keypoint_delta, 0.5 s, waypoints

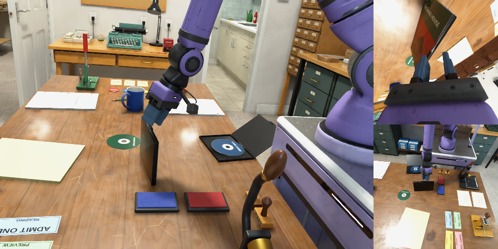R -63 328 807, -40 91 -8, -49 -29 -82, 31. Camera 499, 4 38 92, 100 -10 0

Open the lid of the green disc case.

R467498476595509508563534549
